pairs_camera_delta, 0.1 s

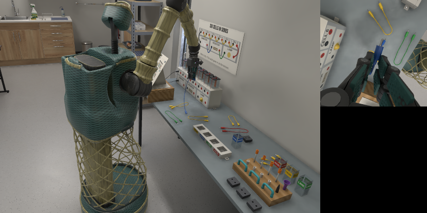R 245 -230 1886, -2 90 43, -85 21 -49, 12. Base. Camera 957, 5 -88 -46

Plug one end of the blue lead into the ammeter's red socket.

position x=+4 y=-43 z=-22 rotation rx=-0.1 ry=-0.1 rz=+0.1 grip=-12 | base forward=+0 left=+0 turn_left=+0.0
